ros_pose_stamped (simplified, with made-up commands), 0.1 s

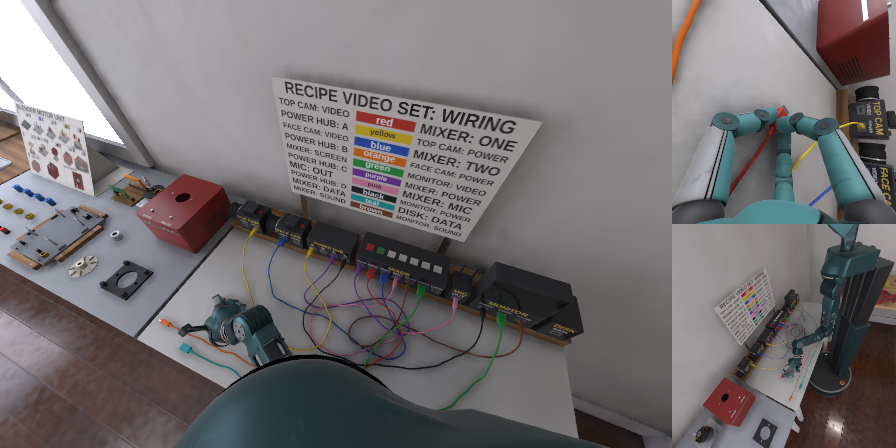R 487 202 25, 81 25 -53, 51 -75 42, 8, tips 0 -17 151, -2 -1 144, -15 9 151. Base. Head -18 50. Camera 104 -23 734, 61 -20 -76, -30 -95 0
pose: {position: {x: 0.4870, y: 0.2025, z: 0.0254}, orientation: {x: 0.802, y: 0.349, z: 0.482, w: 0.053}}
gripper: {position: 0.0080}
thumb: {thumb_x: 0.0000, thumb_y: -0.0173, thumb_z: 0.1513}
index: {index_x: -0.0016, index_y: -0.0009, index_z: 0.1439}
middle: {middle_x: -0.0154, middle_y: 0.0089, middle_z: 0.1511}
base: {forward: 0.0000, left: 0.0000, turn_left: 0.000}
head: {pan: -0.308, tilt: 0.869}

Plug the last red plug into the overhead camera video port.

pose: {position: {x: 0.4861, y: 0.2028, z: 0.0413}, orientation: {x: 0.802, y: 0.349, z: 0.482, w: 0.053}}
gripper: {position: 0.0000}
thumb: {thumb_x: 0.0000, thumb_y: -0.0022, thumb_z: 0.1442}
index: {index_x: -0.0046, index_y: -0.0029, index_z: 0.1419}
middle: {middle_x: 0.0026, middle_y: -0.0021, middle_z: 0.1401}
base: {forward: -0.0001, left: 0.0000, turn_left: 0.000}
